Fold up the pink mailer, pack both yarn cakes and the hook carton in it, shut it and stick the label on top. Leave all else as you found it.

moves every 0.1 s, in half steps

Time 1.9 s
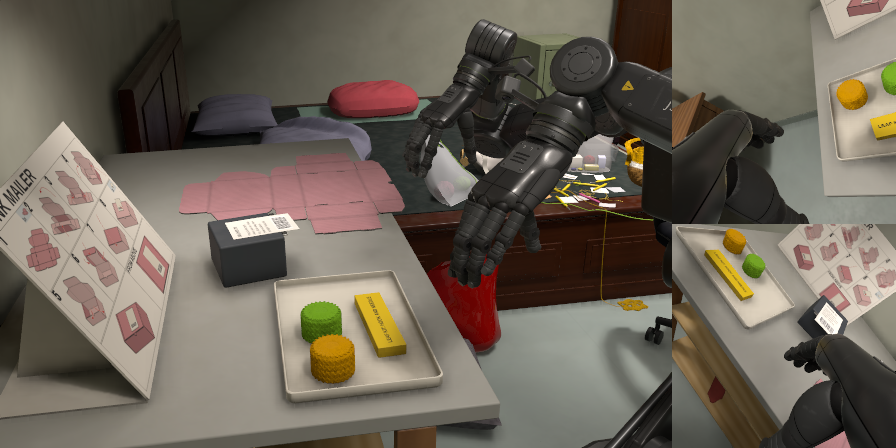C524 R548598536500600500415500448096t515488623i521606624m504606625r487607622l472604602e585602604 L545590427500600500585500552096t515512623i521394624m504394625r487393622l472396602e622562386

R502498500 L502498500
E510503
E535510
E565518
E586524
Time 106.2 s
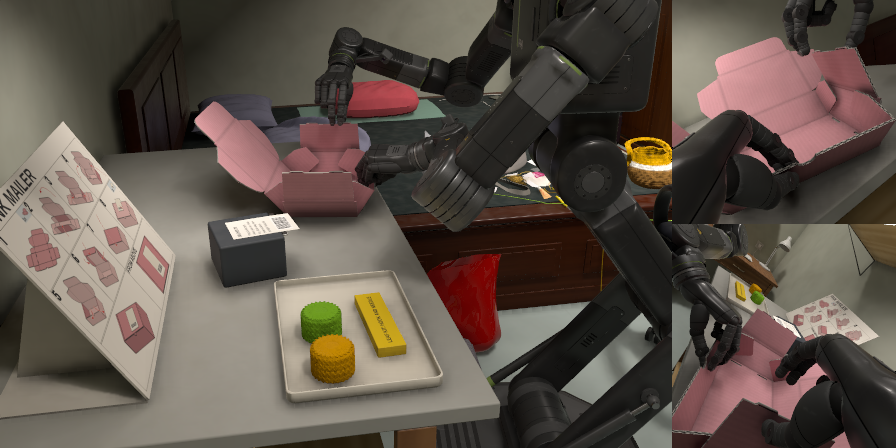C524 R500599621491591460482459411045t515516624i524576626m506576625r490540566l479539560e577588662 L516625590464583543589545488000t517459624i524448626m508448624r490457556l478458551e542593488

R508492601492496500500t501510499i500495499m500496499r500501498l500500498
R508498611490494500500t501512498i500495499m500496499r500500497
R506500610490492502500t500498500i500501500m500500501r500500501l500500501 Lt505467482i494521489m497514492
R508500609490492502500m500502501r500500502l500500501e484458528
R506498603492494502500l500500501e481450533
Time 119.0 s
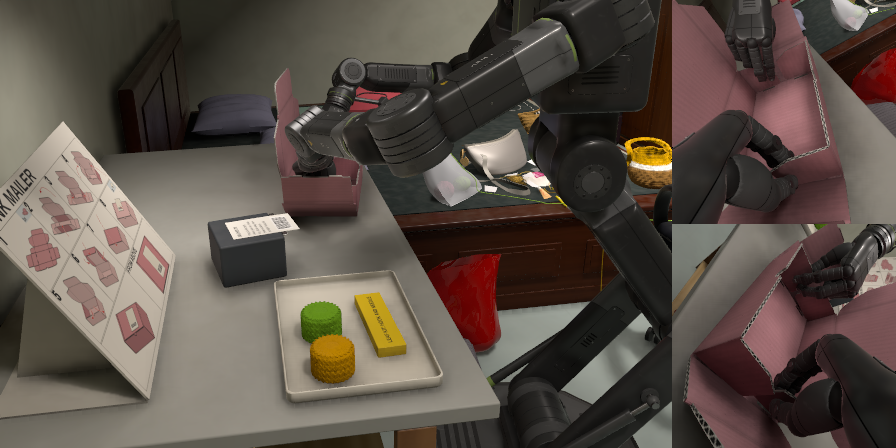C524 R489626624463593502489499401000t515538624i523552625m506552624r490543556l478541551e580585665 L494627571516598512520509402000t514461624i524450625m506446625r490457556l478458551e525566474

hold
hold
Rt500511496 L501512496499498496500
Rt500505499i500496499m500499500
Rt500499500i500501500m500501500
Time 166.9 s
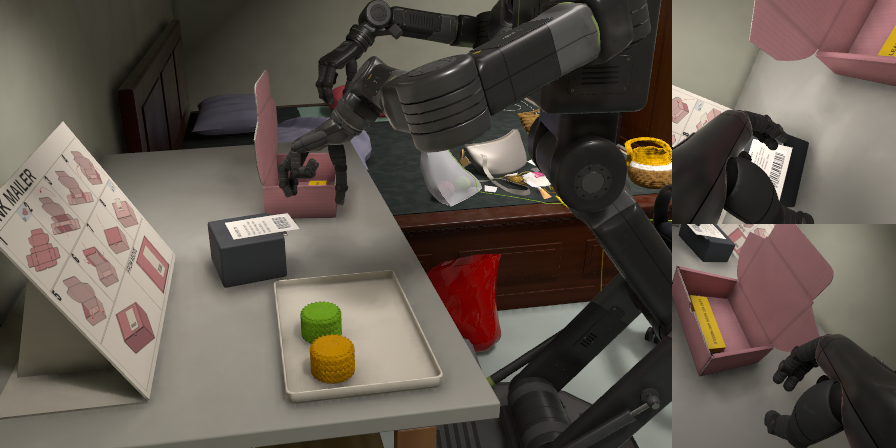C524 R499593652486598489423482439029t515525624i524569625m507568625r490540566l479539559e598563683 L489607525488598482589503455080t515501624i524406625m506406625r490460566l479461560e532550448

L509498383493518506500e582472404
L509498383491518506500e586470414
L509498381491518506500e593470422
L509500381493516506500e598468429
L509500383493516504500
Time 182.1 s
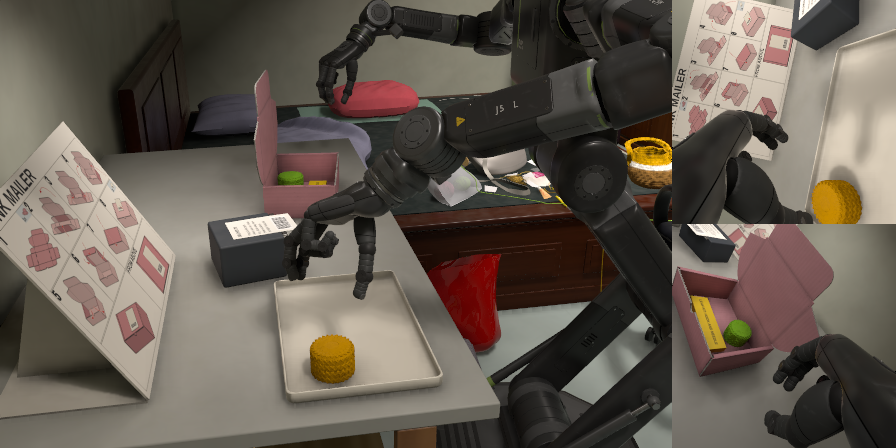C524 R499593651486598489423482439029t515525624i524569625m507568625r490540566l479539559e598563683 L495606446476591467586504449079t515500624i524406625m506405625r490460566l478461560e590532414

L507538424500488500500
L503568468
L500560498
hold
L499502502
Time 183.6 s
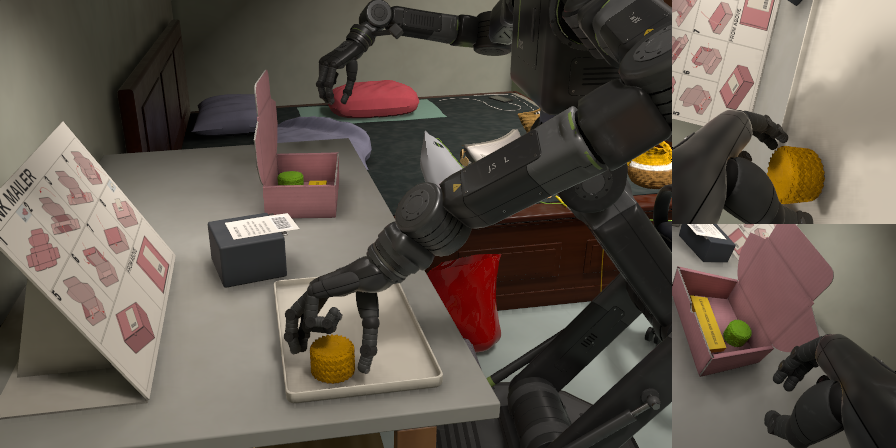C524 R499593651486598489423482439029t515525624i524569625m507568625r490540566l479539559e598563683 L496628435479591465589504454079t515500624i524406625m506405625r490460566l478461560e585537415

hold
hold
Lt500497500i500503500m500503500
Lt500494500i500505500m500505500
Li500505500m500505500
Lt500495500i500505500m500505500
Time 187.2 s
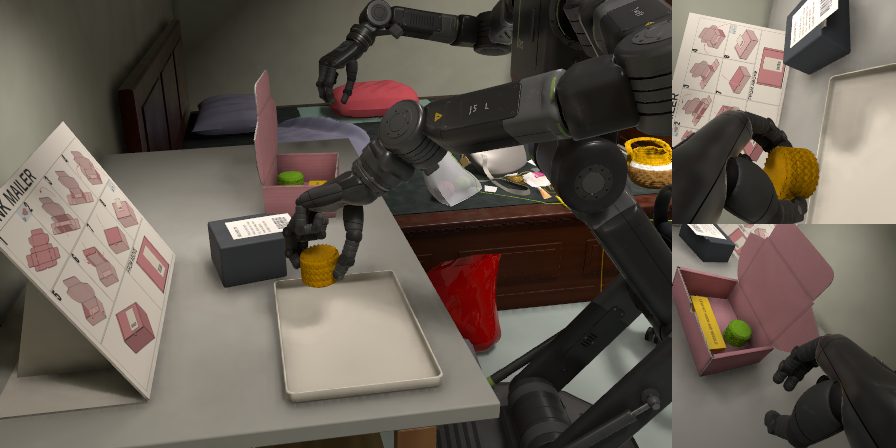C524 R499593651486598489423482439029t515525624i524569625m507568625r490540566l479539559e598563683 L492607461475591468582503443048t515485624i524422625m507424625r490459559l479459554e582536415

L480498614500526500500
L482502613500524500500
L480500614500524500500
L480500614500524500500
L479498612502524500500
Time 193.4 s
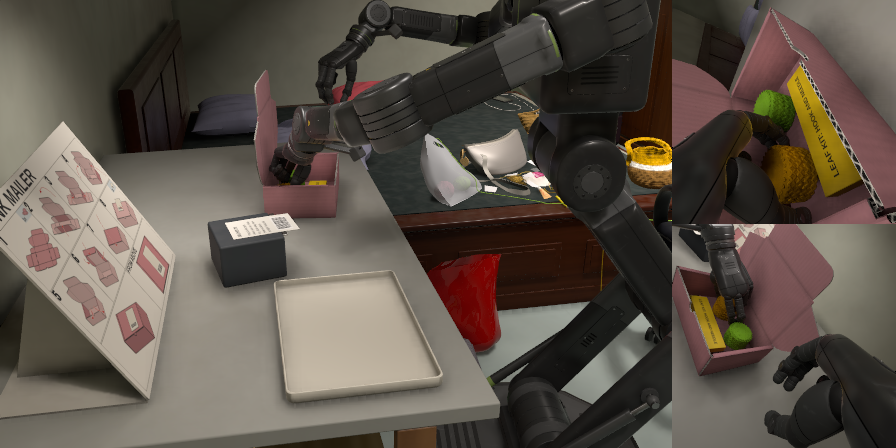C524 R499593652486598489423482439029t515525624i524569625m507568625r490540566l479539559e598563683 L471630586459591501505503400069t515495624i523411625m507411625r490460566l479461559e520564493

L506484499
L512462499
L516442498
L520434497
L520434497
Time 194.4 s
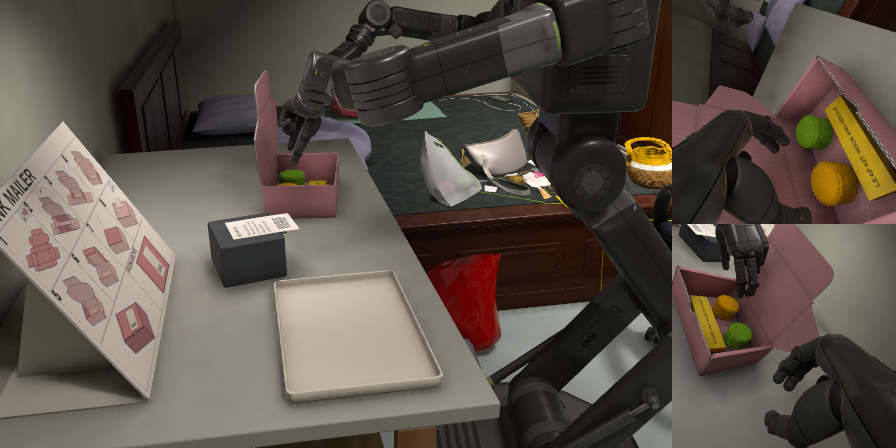C524 R499593652486598489423482439029t515525624i524569625m507568625r490540566l479539559e598563683 L477605586459591501505503400069t515495624i523411625m507411625r490460566l479461559e517552487

Le499496502
hold
L501498498
L503494497500498498500t500496500i500503500m500503500
L509476496507488494500t500491500i500509500m500508500
L513456495514474490500t500487500i500512500m500512500
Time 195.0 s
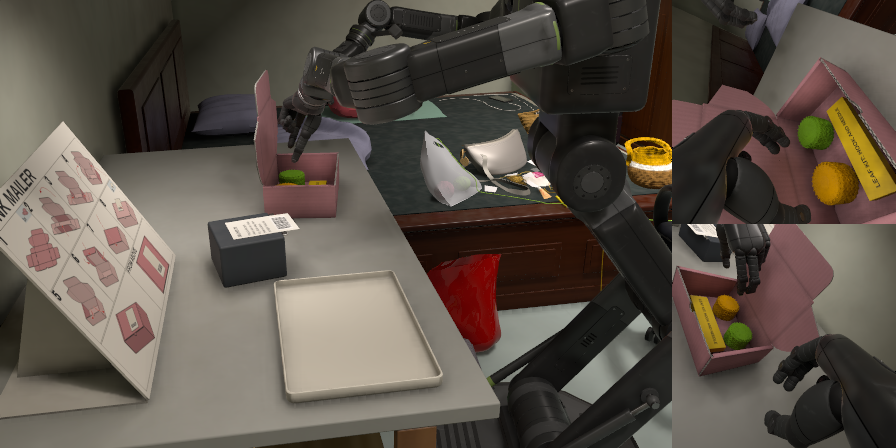C524 R499593652486598489423482439029t515525624i524569625m507568625r490540566l479539559e598563683 L478603586461592501508504400062t515492624i523415625m507414625r490460566l479461559e517551486

L517444494518466488500t500488500i500512500m500512500
L519442495518464488500t500490500i500512500m500512500
L519442495518466488500t500492500i500505500m500505500
R501500496500502498500 L519442493518466488500t500498500i500505500m500505500
R500508475492512494500 L519442493518464488500t500497500i500502500
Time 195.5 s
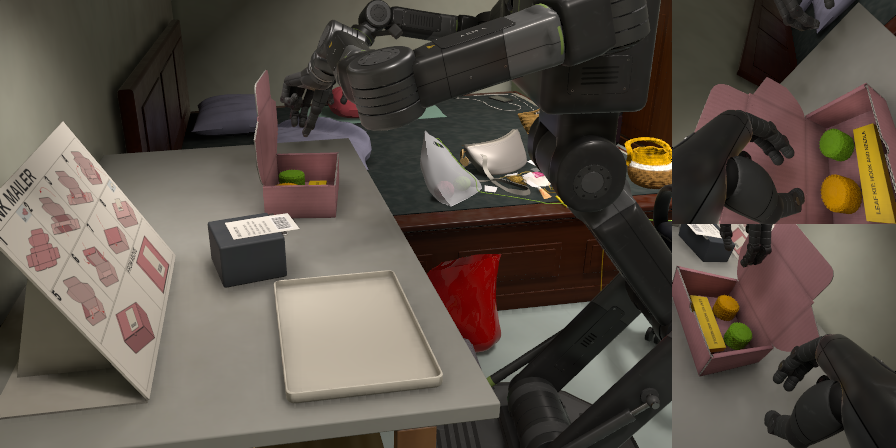C524 R499593651486598489423482439029t515525624i524569625m507568625r490540566l479539559e598563683 L482591586469595504535515407033t515477624i523429625m507429626r490460566l479461559e517552483

R501518454487524489500 L521442493518464488500i500503499m500503499
R503524442482532486500 L521442493517464486500t501490498i500505499m499505498r500500498l500500498
R502526438480534486500 L517442494517464486500t500499500i500501500m500501500r499500500l501500500
R502526438480534486500 L506444499518466488500i500498501m500499501l500500501
R502526440482534486500 L492446502518466488500r500500501l500500501
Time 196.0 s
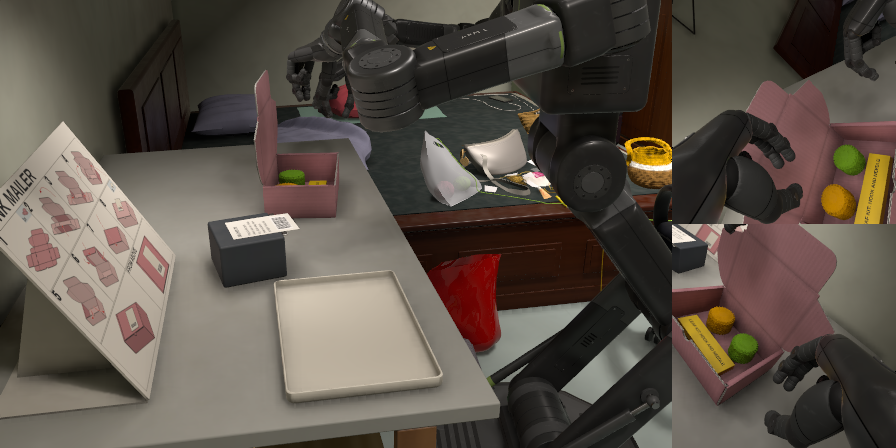C524 R499599638493597477408485463029t515525624i524569625m507568625r490540566l479539559e597567681 L486576585479597512565523428025t515473624i523433625m506433625r490460566l479461559e517552484

R502526440482534484500 L478448503518464488500e493482520
R502524440480534484500 L472450505517464486500m500499500
R502526440480534484500 L468450505518466488500
R502528440482534486500 L468452505518466488500
R503538442485528487500 L462462505518464488500
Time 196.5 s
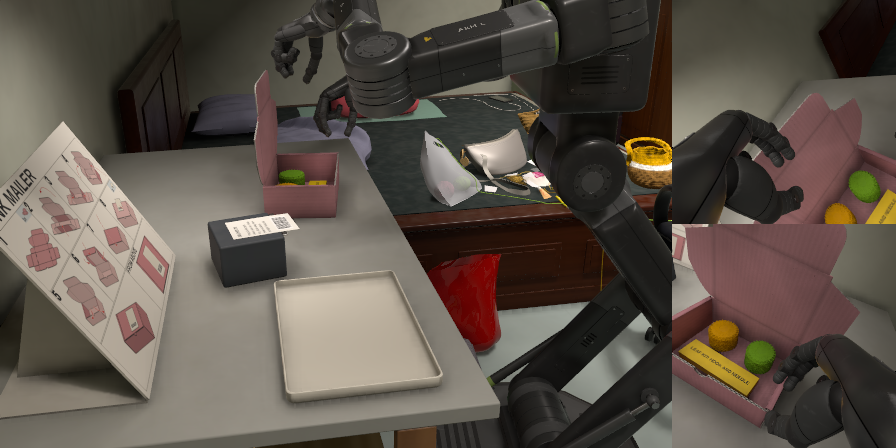C524 R499606623497593463400494493029t515525624i524569625m507568625r490540566l479539559e595578675 L479564587485597521586523454029t515475624i523431626m506431625r490460566l479461560e516548490

R502546446487522491500 L458472504518464488500
R502534465493514496500 L451488503518464488500
L445496503518466488500
R501500498 L443502503518466488500
L447500502516468490500
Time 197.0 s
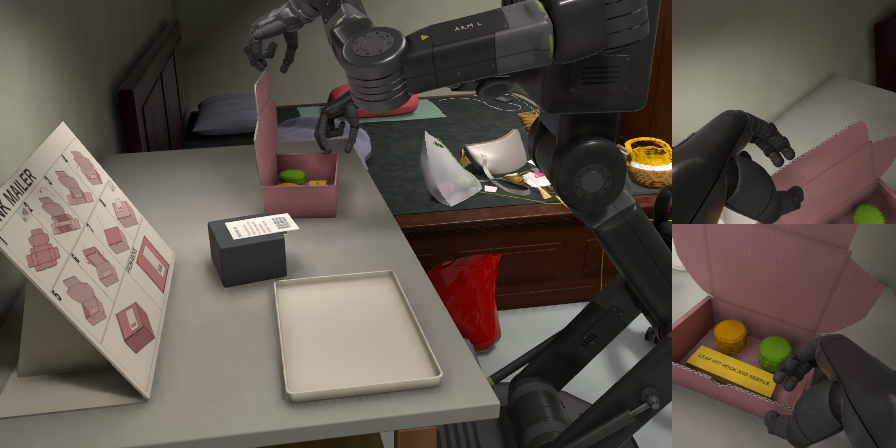C524 R499613616497591458400498504029t515525624i524569625m507568625r490540566l479539559e595585669 L467561589489594531598516485029t515475624i523431626m506431625r490460566l479461560e516549498

L467500500511478493500
hold
hold
L503498497
hold
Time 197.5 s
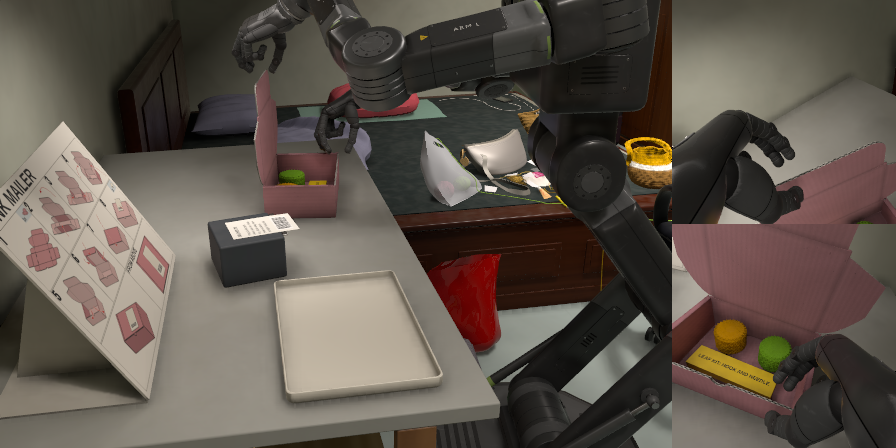C524 R499613616497591458400498504029t515525624i524569625m507568625r490540566l479539559e595585669 L462561589489593535599514496029t515475624i523431626m506431625r490460566l479461560e516549500

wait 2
R503498497
hold
R503496497
hold
L501498498500498500500
hold
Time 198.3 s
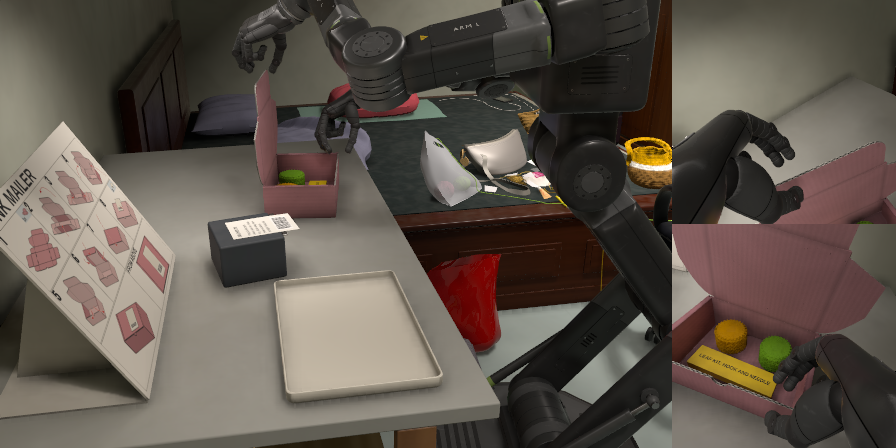C524 R499613616497591458400498504029t515525624i524569625m507568625r490540566l479539559e595585669 L462562589489593534599514496029t515475624i523431626m506431625r490460566l479461560e516549500

R503508495 L500506502
R501524487 L498522509
R501540479 L495538514e503512512
R498544476500500498500 L493544514500498500500
R500536482 L494534510
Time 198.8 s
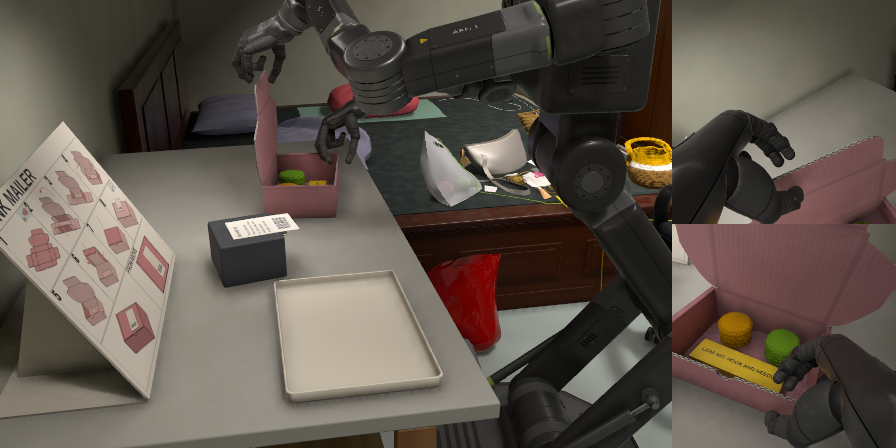C524 R499620613497591458400498504029t515525624i524569625m507568625r490540566l479539559e596588666 L461568592488593534599513496029t515475624i523431626m506431625r490460566l479461560e516551502

R502518489 L499518504
hold
Rr500501501
Rt500505500i500496500m500495500 Lt500495500i500506500m500505500
hold
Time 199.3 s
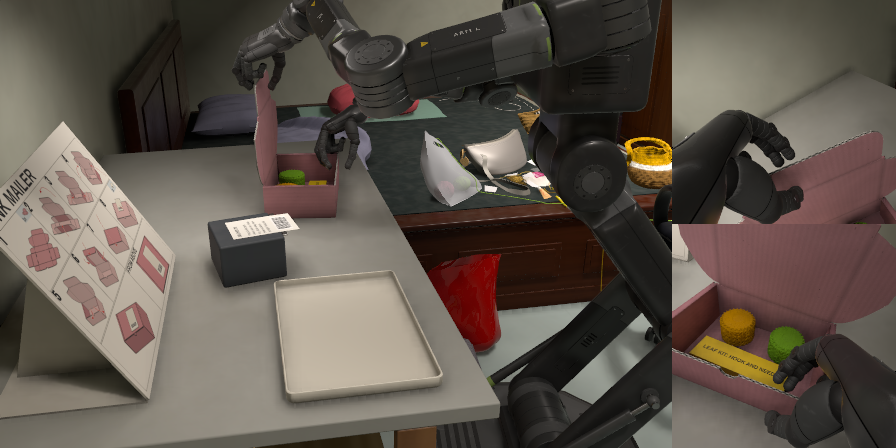C524 R499621612496591459400498504027t515526624i524568625m507567626r490540565l479539559e596589665 L461571592488593534599514497026t515474624i524432626m506432625r490460566l479461560e517552503

Rt500505500i500496500m500494500 Lt500495500i500506500m500505500
Rt500504500i500496500m500494500 Lt500496500i500506500m500505500
Rt500504500i500496500m500494500 Lt500496500i500506500m500505500
Rt500504500i500496500m500494500 Lt500496500i500507500m500505500
Rt500505500i500495500m500494500 Lt500496500i500507500m500505500
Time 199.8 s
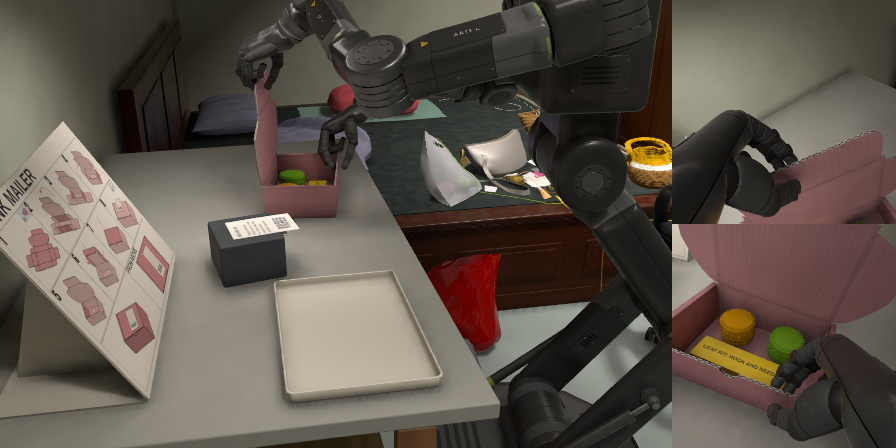C524 R499621612496591459400497504011t515533624i524561625m507558626r490540566l479539559e596589665 L461571592488593534599514497010t515467624i524443626m506441626r490460566l479461560e517552503

Rt500505500i500495500m500494500 Lt500496500i500507500m500505500
Rt500505500i500495500m500499499 Lt500495500i500505499m500506500
Rt500505500i500495500 Lt500495500m500506500
Rt500505500i500495500m499500499 Lt500493498i499506498m500503498
Rt500506498i499497499m499495498 Lt502480491i496513495m499507494r500500497l500500498
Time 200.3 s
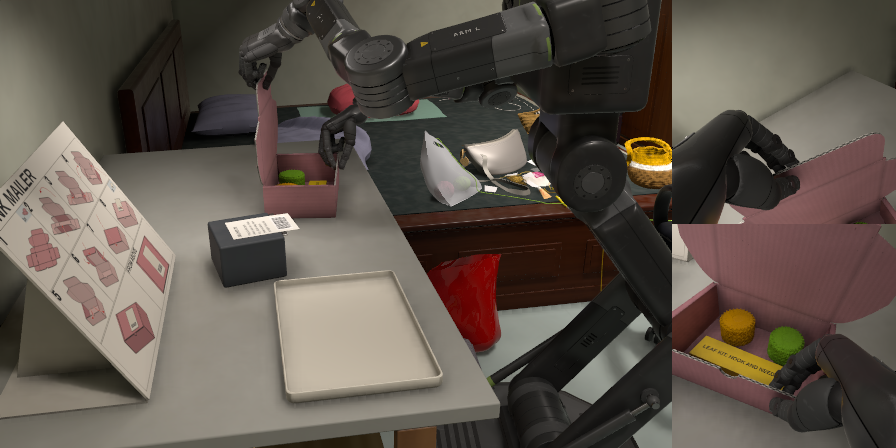C524 R499621612496591459400497504001t515540625i524555626m507556626r490540565l479539559e596590665 L461571592488593534599514497000t515463625i524448626m506448626r490460566l479461560e517552503

Rt502519492i497490496m499488495r500501498l500501498 Lt504468483i494519492m498513491l501500497
Rt504531483i496484492m499483491r500500497l501500497 Lt505465481i494520490m498514491r500500497
Rt505534481i496482491m498482490r500500497l501500497 Li494521490m497515492r500500497l501499497
Rt505534480i496482491m499482489r500500497l501501497 Li493521490m496514492r500500497
Rm500482490r500500497l501500498 Lr500500497l500500498
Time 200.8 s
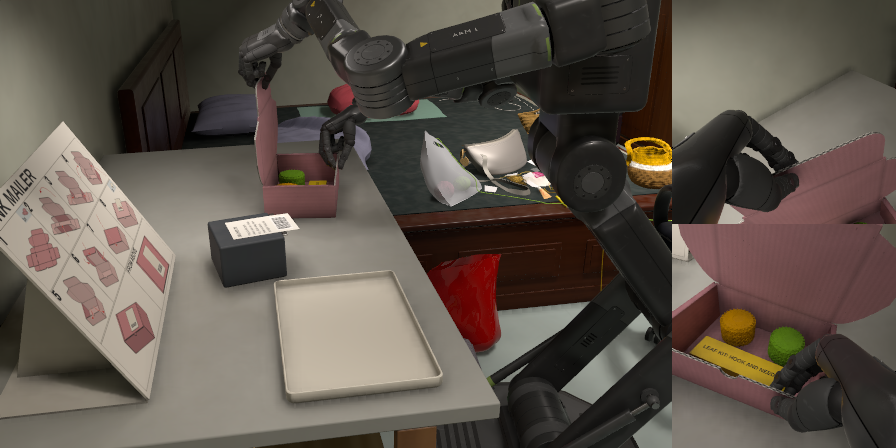C524 R499621612496591459400497504000t515542624i523553625m506553625r490541563l479540556e595590665 L461571592488593534599513497000t516461624i524449626m507449624r490460561l479460555e517552503

Rl500500498 Lr500500497l500500498
Rt505534481r500500497l500500498
Lt504465481r500499497l500499498
Rr500501497l500501498
hold
R503506497500500498500 Lr499499499l500499499
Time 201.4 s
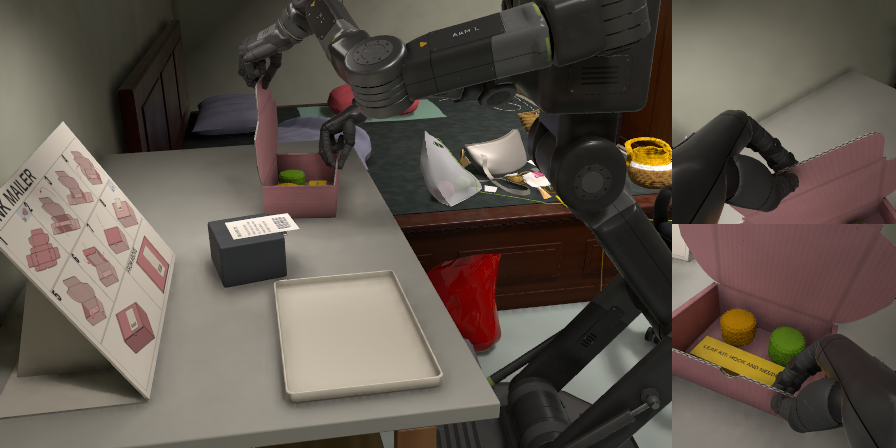C524 R498621612496591458400498503000t515542624i522553625m507553625r490541558l479541552e595589665 L461571593488593534599513497000t515461624i524449626m507449624r490459557l478459552e517552503

Rr500501498l500501499
R505510497
R506518499 Lr500498499
R506522499t504534481i498483492r500501498l500501499 L505498497500500508500
L512498497501500520500
L516500498501500529500
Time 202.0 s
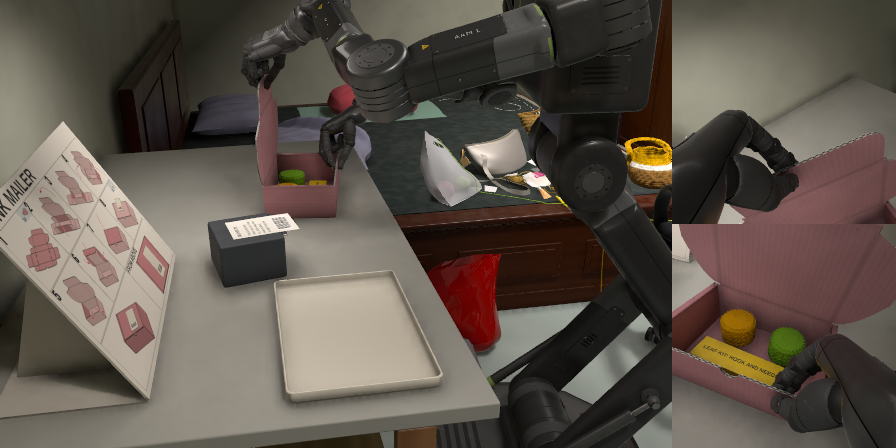C524 R498622612495591458400496503000t515542624i522553625m507553625r490543556l478542551e596590664 L462571592483592534598519497000t516461624i524449626m507449624r490457556l478458551e517554502

L518502498502500533500
L518502498500500535500
L520502497500502535500
L514504497500502535500m498513493e506518482
L506510499502500534500e507520486
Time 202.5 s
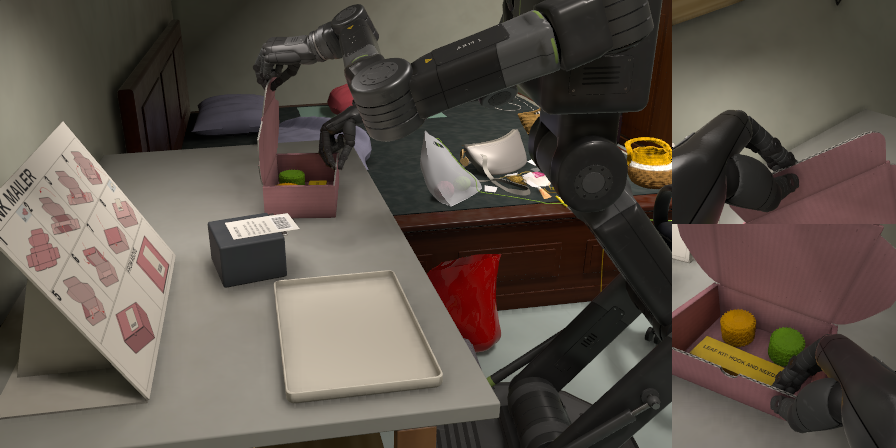C524 R498622612495591458400496503000t515542624i522553625m507553625r490543556l478542551e595590665 L466571592455582535587549497000t516461624i524449626m506450624r490457556l478458551e519560497

L500514498500500535500
L498518499500500535500
L498526499500500535500i493523489
L500538498500500533500
L503546497499500531500
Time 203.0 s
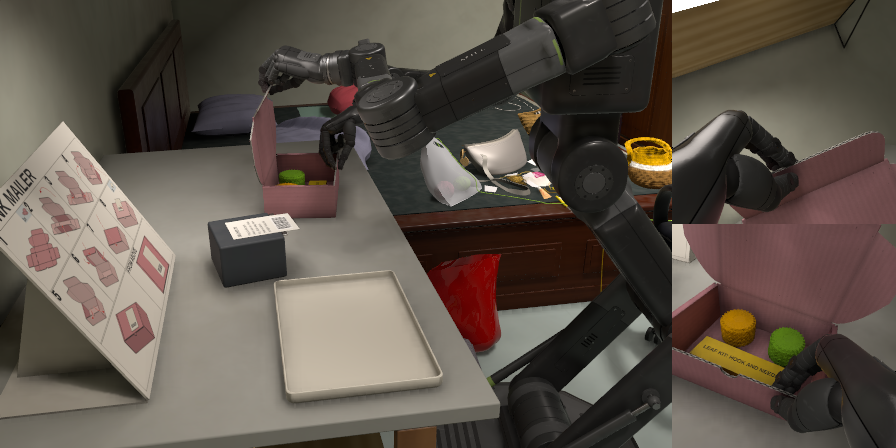C524 R498622612495591458400496503000t515542624i522554625m507553625r490543556l478542551e595590665 L466573592433564537569573498000t516460623i525448626m506449625r490457556l478458551e521566495

L503552497499500529500e518534498
L504550499500500525500t502482492i496512495m500507496e516528500
L504540499499500515500t501500500i500499500m500501500
L506532501500500508500t501500500i500498501m499500500
L508526500499500506500t501500499i500497500m499499500
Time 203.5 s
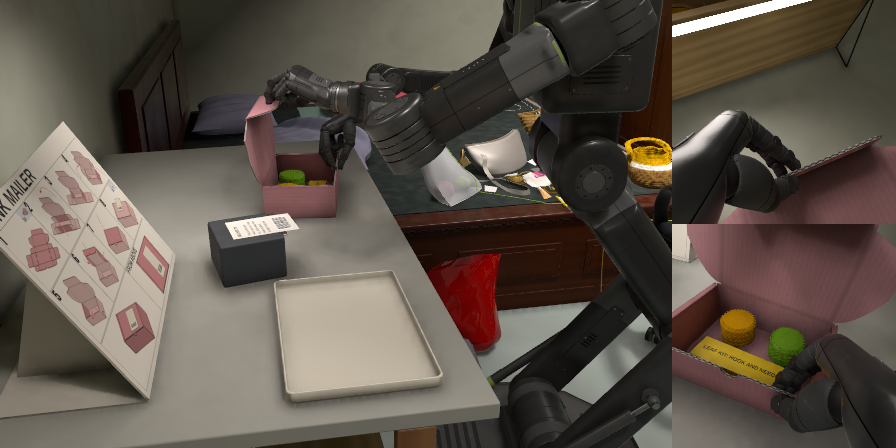C524 R498622612495591458400496503000t515542624i522553625m507553625r490543556l478542551e596589664 L468580592423552537556583499001t515463624i525447626m506446625r490457556l478458551e525572495

L508526500499500506500t501501499i500498500m500500499
L506524501499500504500t500502499i500496500m500500499
L506524501499498504500t500508500i500487499m500493500r500502504l500502502
L507524502499498504500t500513500i500483498m500487499r500501503l501502503
L502532501499500506500t500510501i500481495m501488499r500502507l501502505
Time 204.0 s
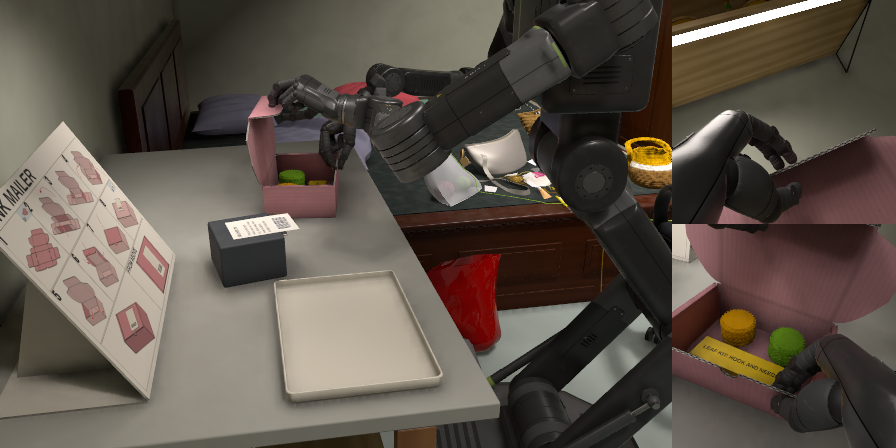C524 R498622612495591458400496503000t515542624i522553625m507553625r490543556l478542551e596589664 L471585593420547536550587499025t515474624i524434625m506432625r490458559l479460554e527576496

L496548501499500506500t500503500i499485496m501492499r500500504l500500504
L487556499t500499501i499492499r500500504l500500502e509514510
L482554500501500496500i500504502m500504500r500500502l500500502
L473546500500500492500i501509503m500509500r500500502
L469542501m500512499l500500502
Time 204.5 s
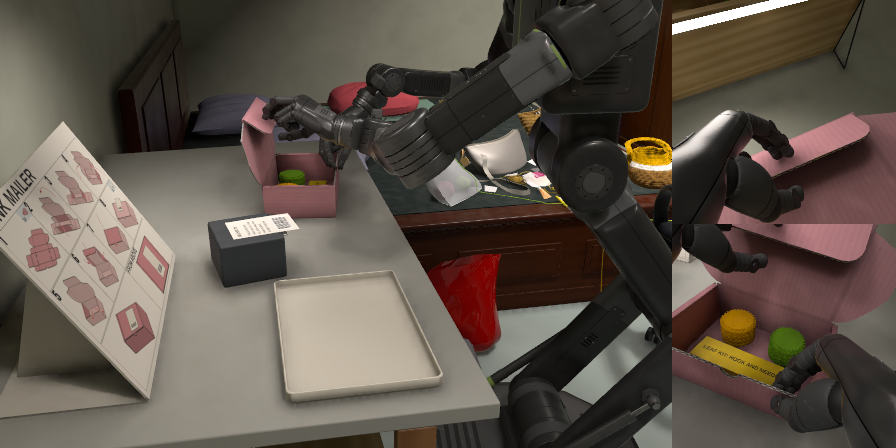C524 R498622612495591458400496503000t515542624i522554625m507553625r490543556l478542551e595590664 L468595593419545537548588499033t515474625i524430625m507423626r490459564l478461558e529579498

L473534500m499514498r500501501
L481520498m499513498r500501501l501500501
L508508498501500494500t500501500i500499500m499507499r500501501
L540500497500500490500
L569494496499500488500e508510482
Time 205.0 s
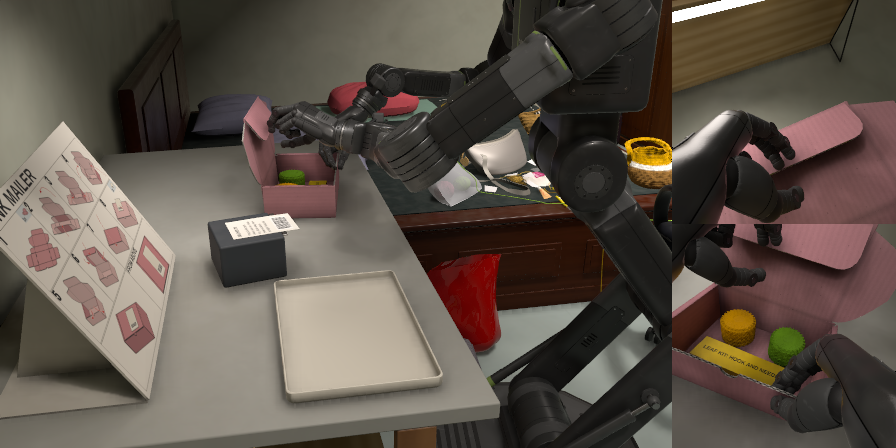C524 R498622612495591458400496503000t515542624i522553625m507553625r490543556l478542551e596590664 L471598593421549537552585498027t515475625i524431626m506435624r490460566l479461559e530580498

L577492496499500486500m500500501e509510486
L568476490495502487500m500498501e500500475
L547450474487508487500m500497501e485478454
L532424462479514489500m500497501e471454439
L526414453474516488500e466438436
